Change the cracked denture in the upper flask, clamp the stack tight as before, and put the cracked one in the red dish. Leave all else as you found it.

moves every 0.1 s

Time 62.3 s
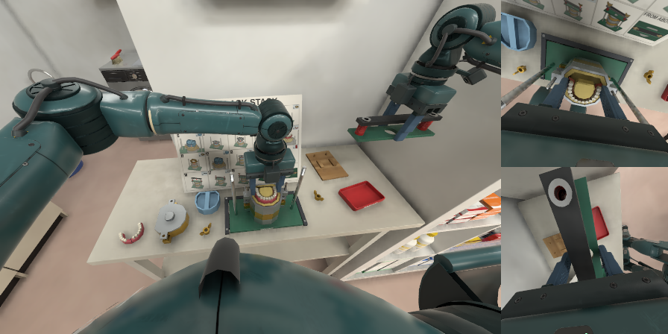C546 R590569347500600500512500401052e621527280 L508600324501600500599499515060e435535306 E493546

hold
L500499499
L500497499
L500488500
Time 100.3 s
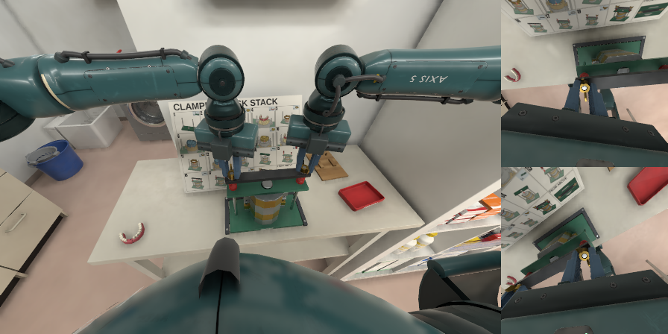C546 R531579323500600500595500470017e602521301 L487579320500600500595500469017e414525300 E493546

R500500500499555500500 L500500500500555500500
R500500500500555501500e499493498 L499500500500555500500
R500500500500555501500 L499500500500555501500
R500500500500553500500 L500500500500553501500
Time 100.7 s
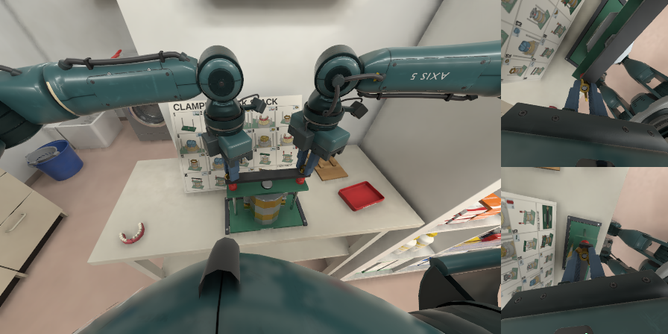C546 R531579323500600500553500415017e602519300 L487579320501600501552500415017e414528300 E493546

R500500500500549500500e499494498 L500500500500549501500e501503501
R500500500500544500500 L500500500499544500500
R500500500500539500500 L500500500500539500500
R500500500500536500500 L500500500500535500500
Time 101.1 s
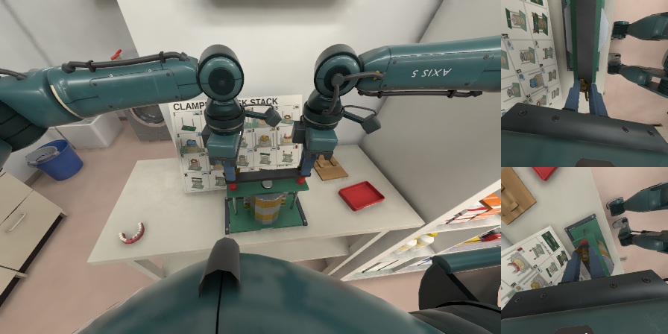C546 R531579323500600500491500400017e601517300 L487579320500600500490500400017e414530301 E493546

R500500500501531500500e500494498 L500500500500531500500
R500500500501519500500 L500500500500519500500
L500500500500508500500
hold
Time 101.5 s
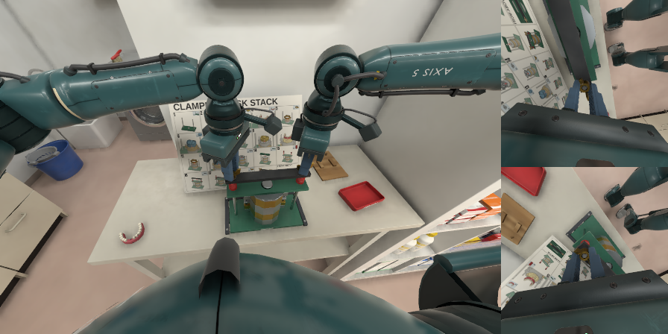C546 R531579323500600500463500407018e601516299 L487579320500600500463500407017e414531301 E493546

hold
hold
R500500500500501500528 L500500500500501500528
hold
hold
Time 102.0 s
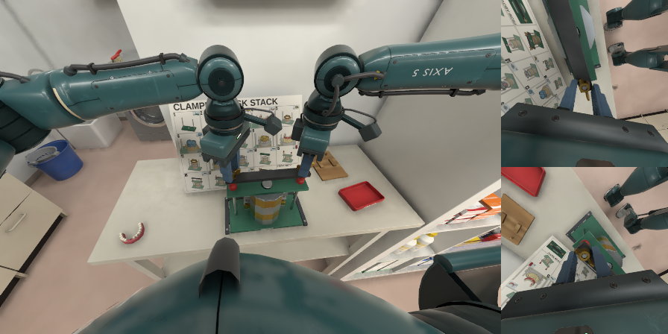C546 R531579323500600500463500407030e601516300 L487579320500600500462500407027e414531301 E493546

hold
hold
hold
R500495500 L500494500
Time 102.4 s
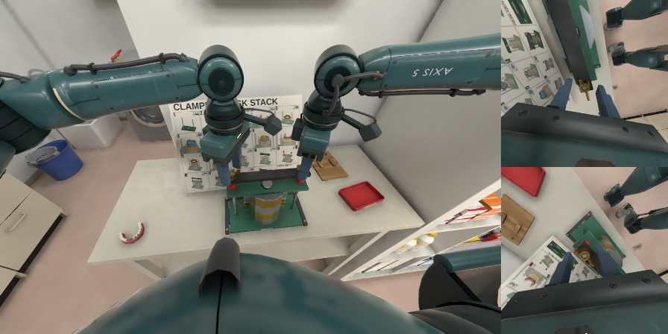C546 R531579323500600500462500407046e601516299 L487579320500600500462500408045e414531301 E493546

R500487500 L500484500
R502476500 L498476500500498500500
R505466498 L494472499500494500500e496482495
R514466494 L484477497500485500525
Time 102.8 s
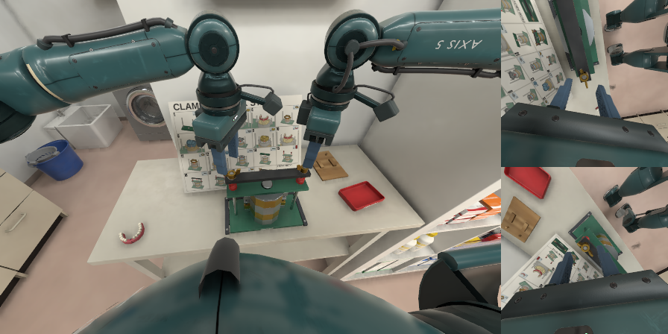C546 R532569323500600500462500407046e602513297 L486570320501600500466500406045e414526300 E493546

R527474487 L469490494500473500500
R539484481 L456504492500463500500
R546492478 L448514490500455500500
R549498477e536521459 L444520489500451500500
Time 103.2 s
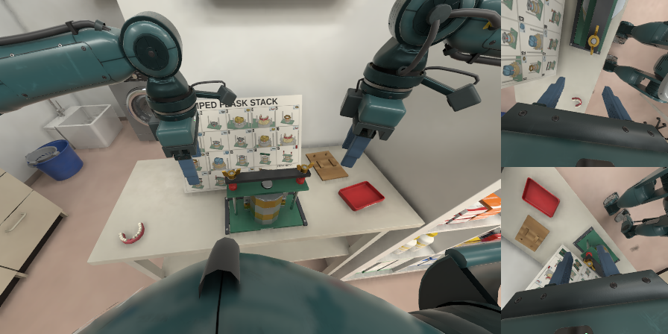C546 R550561314500600501462500407046e615516285 L465571316501600501525500403070e398526292 E493546

R548502477 L445522489500451500500
R542503480 L445525489499451500500e458511461
R530503486499501499500 L446527490499451500500e460512457
R518502492 L447528490500450500500e466514456
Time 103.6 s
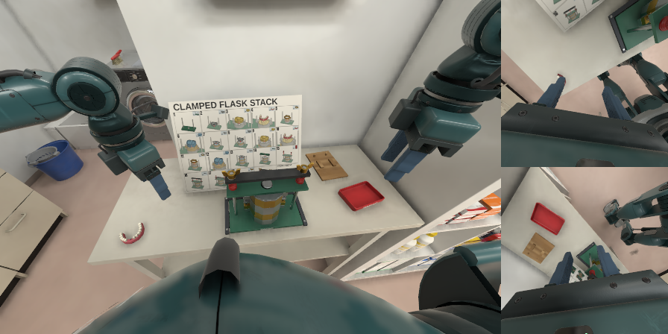C546 R564562308499600500462500407046e626527270 L444581312501600500579500438070e379531275 E493546

L449529490500451500500e471516456
L450532491499451500500e476517457
L451535491499450500500e481515458
R500501500 L456538492500451500500e485513461
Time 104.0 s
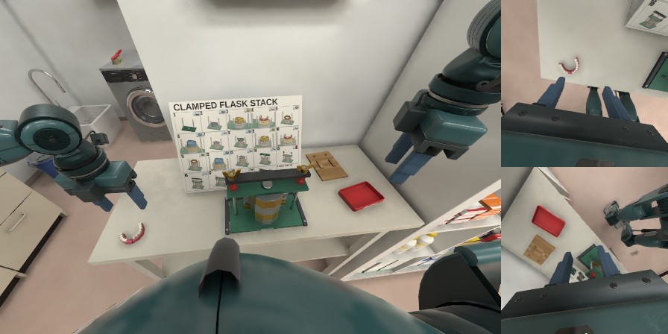C546 R566563307500600500462500408046e627528268 L420597307501600500599500517070e368539255 E493546

L463542493500453500500
L474540495500463500500
L487532498500479500500
L496520500500491500500
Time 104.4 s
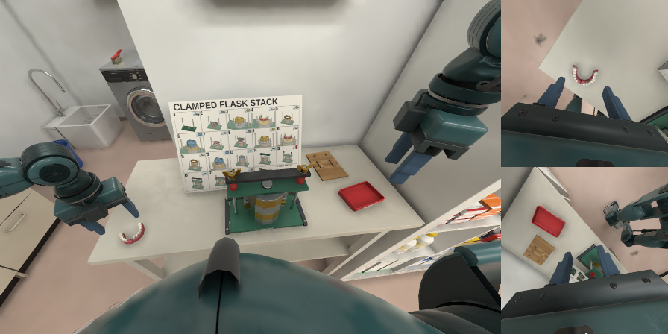C546 R566563307500600500462500408046e627528268 L410613305501600500581499559070e365543246 E493546

L499509500
hold
hold
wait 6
L501500501
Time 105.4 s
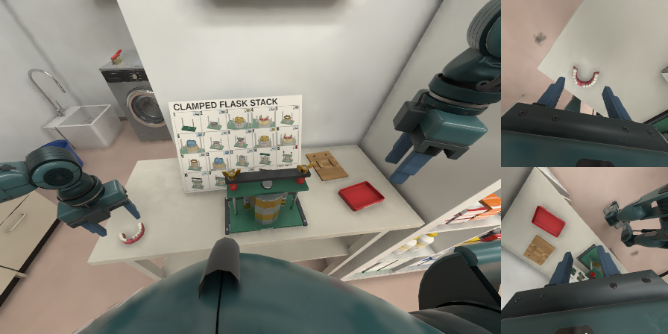C546 R566563307500600500462500408046e627528268 L410614305501600500580499560070e365544246 E493546

hold
hold
hold
L500508501
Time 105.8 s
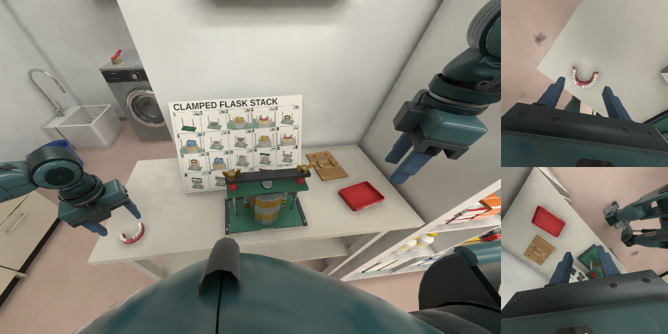C546 R566563307500600500462500408046e627528268 L410614305501600500580499560070e365544247 E493546

L499517503
L499524503500501501500
L500526502
L500522501
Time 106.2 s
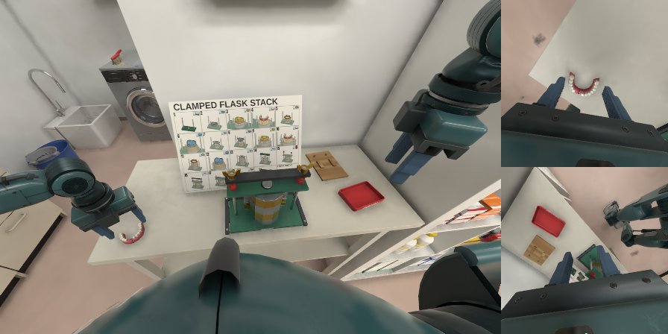C546 R566563307500600500462500408046e627528268 L410621306500600500581500559070e366547249 E493546

L500515500
L501507500
L500502500
hold
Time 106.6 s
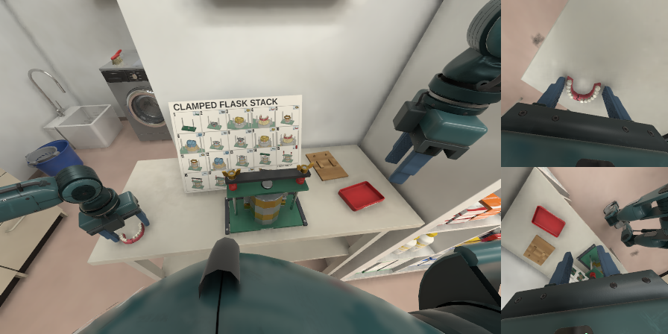C546 R566563307500600500462500408046e627528268 L410627306500600500581500559070e366548250 E493546

L500500500500500500485
hold
hold
hold
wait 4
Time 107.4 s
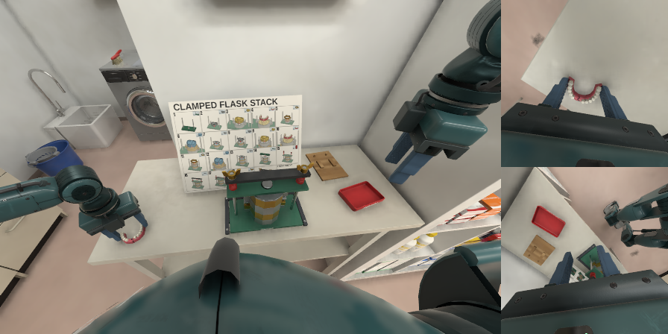C546 R566563307500600500462500408046e627528268 L410627306500600500581500559060e366548250 E493546

L500495500
L500492500
L503493501
L509494503
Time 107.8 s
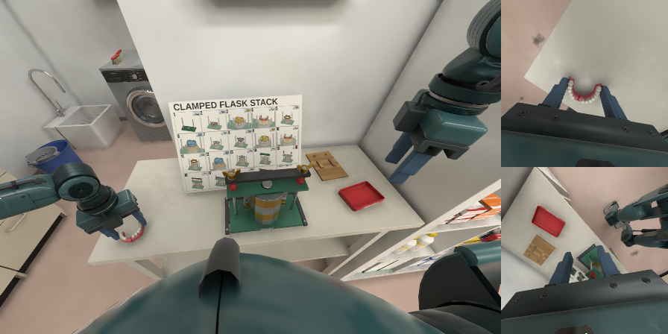C546 R566563307500600500462500408046e627528268 L411625306500600500581500559060e366547250 E493546

L517483507e503493513
L524469509500499500500
L530460511
L533456512
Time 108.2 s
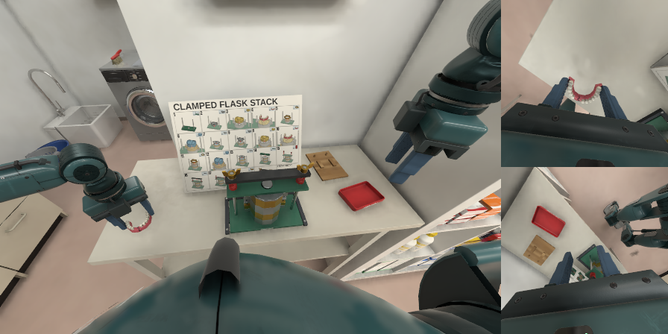C546 R566563307500600500462500408046e627528268 L421613310500600500580500560060e369544258 E493546

L534455512499499500500
L535455512
L534456513500499500500e518479530
L533456513
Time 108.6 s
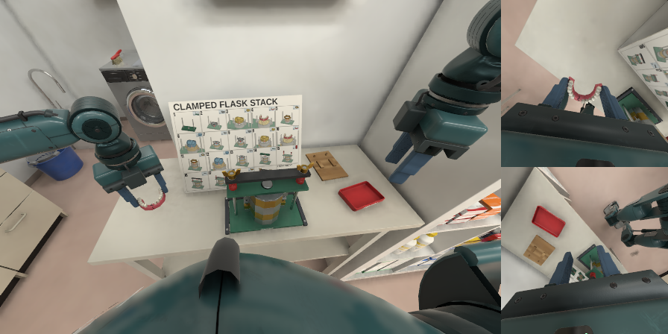C546 R566563307500600500462500408046e627528268 L436593316500600500579500561060e376537271 E493546

L534455513500499500500
L534455513500499500500
L534455512500499500500
L532459511
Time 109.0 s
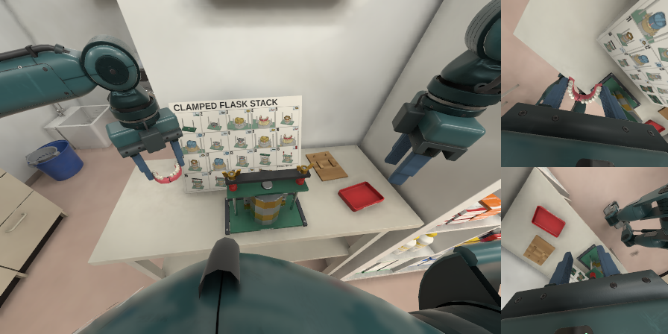C546 R566563307500600500462500408046e627529268 L449576321500600500579500562060e387528283 E493546

L525468509500499500500e524480515
L516479506
L507490503
L502497501
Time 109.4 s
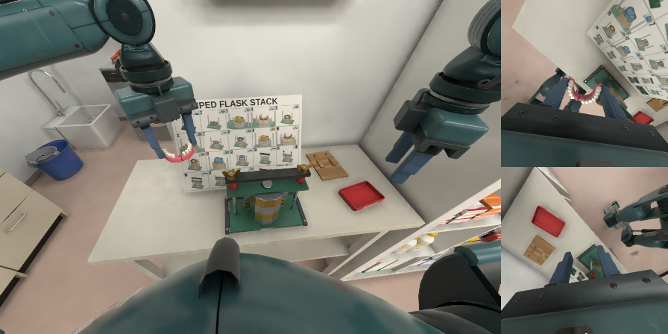C546 R566562307500600500462500408046e627528268 L458563324500600500578500563060e394521287 E493546

L500500501
hold
hold
B499497497
B498492491
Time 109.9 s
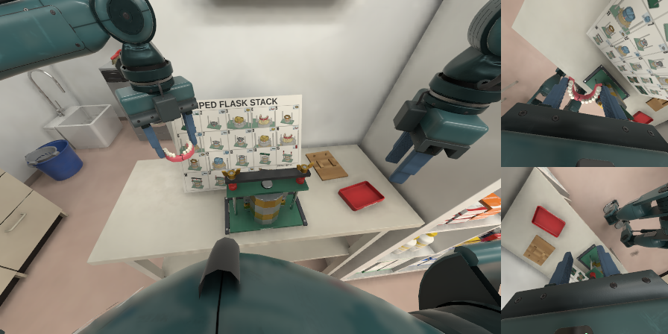C546 R566562307500600500462500408046e627528268 L459563324501600500578500563060e395521287 E493546

B496486484
L502500500501500501500 B495480479
B494475474
B493472470
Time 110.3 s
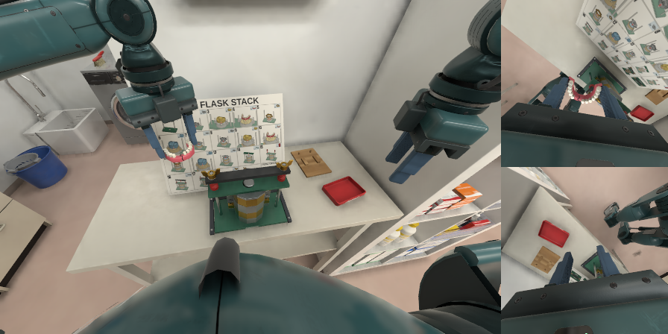C546 R566562307500600500462500408046e627528268 L459563324500600501578500562060e395521288 E493546

B491469466
L500499499 B490467463
B490465461
B490464461
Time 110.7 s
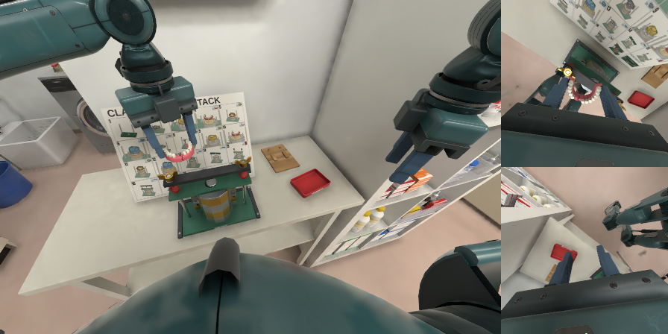C546 R566562307500600500462500408046e627528268 L459563324500600500578500563060e394521288 E493546

B491465462
B491467464
B492469466
B493472470
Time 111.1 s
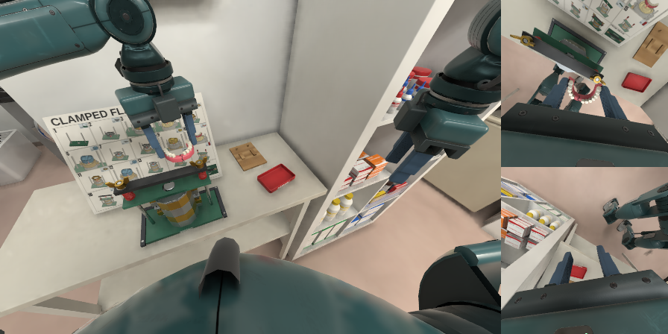C546 R566562307500600500462500408046e627528268 L458563324500600500578500563060e394521287 E493546

B494477474
B495481479
B496486485
B498492492
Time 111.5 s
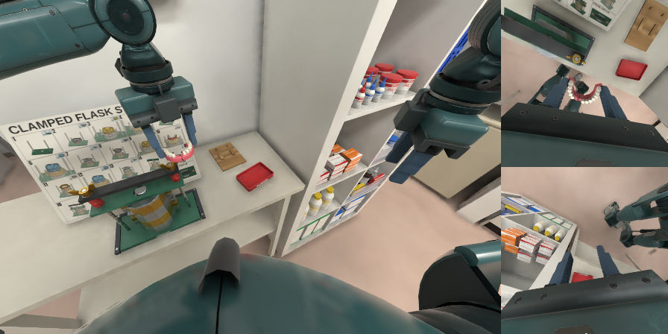C546 R566562307500600500462500408046e627528268 L458563324500600500578500563060e395521288 E493546

hold
hold
hold
hold
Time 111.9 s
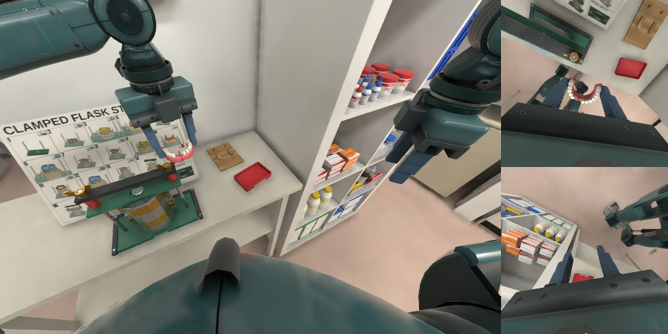C546 R566562307500600500462500408046e627528268 L458563324500600500578500563060e394521287 E493546

L501500500
hold
hold
L507506506
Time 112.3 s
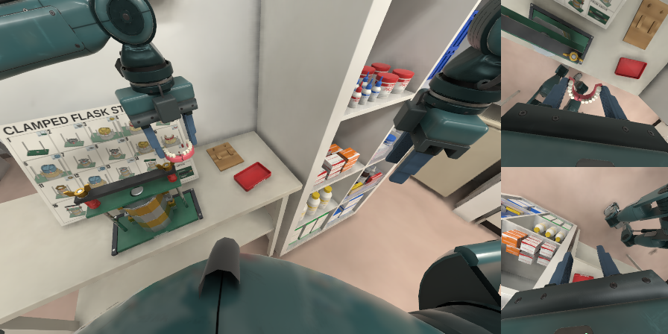C546 R566562307500600500462500408046e627528268 L459563325500600501578500563060e394521287 E493546

L515513514
L525523523499500500500
L533530531
L537535534500499499500
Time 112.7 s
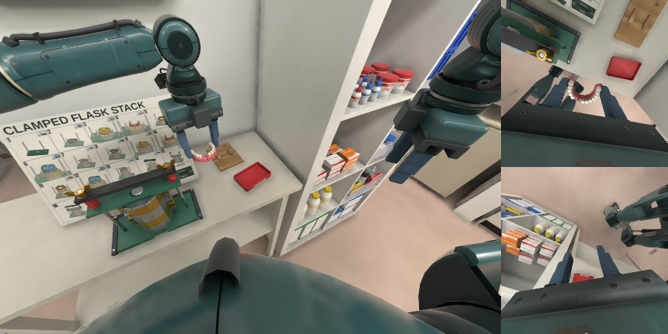C546 R566562307500600500462500408046e627528268 L470574335500600499578501563060e405525295 E493546

L538537535
L537538535
L537540534502499500500e546519516
L536542533e548519512
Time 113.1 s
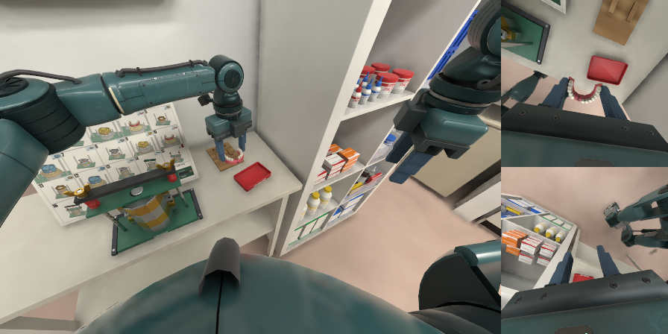C546 R566562307500600500462500408046e627528268 L486591350500600499577501564060e424533304 E493546

L534544532
L529547528501499499500
L524548522
L515540514
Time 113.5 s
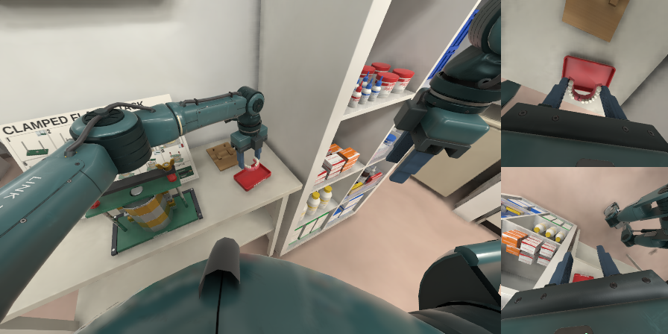C546 R566562307500600500462500408046e627528268 L497611360500600499576500565060e445545306 E493546

L507529507
L502516503
hold
hold
hold
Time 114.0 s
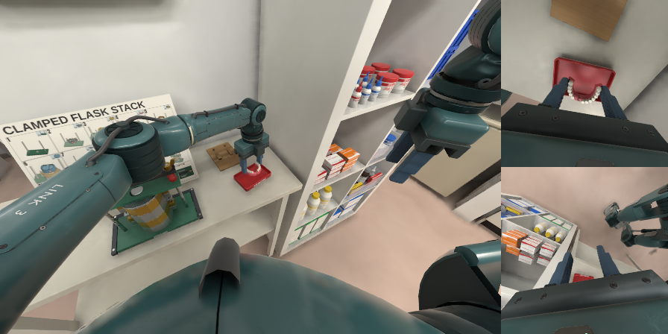C546 R566562307500600500462500408046e627528268 L498617362500600500576500565060e449550305 E493546

hold
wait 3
L499505497
L500511495
L500516495
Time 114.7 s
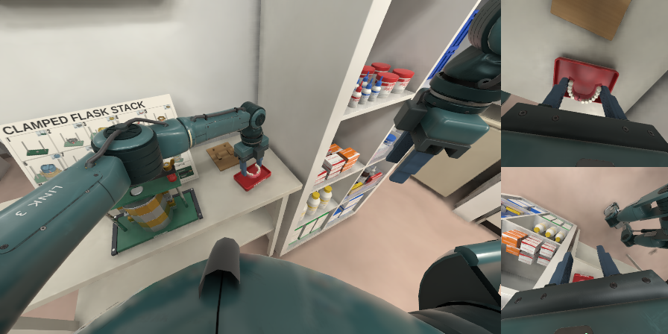C546 R566562307500600500462500408046e627528268 L498619360500600500576500565060e448551305 E493546

L500518498
L500516500500501500500
L501511500e504503499
L501506499
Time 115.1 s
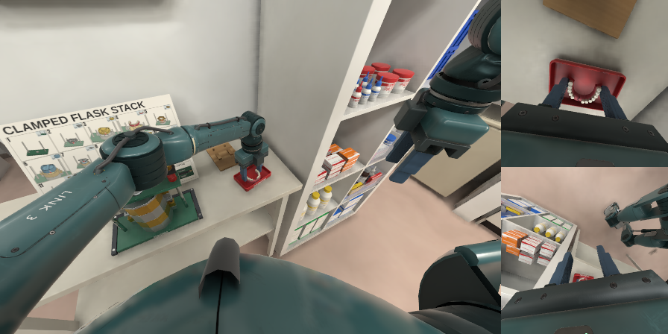C546 R566562307500600500462500408046e627528268 L498625360500600500577500564060e449554305 E493546

L500501500500500500510
L500501500500500500508
hold
L500500500
hold
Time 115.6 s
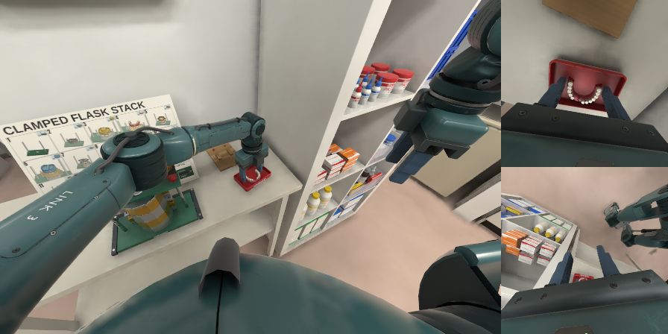C546 R566562307500600500462500408046e627528268 L498626360500600500577500564068e449554305 E493546

hold
L500490500
L499479499
L497466495
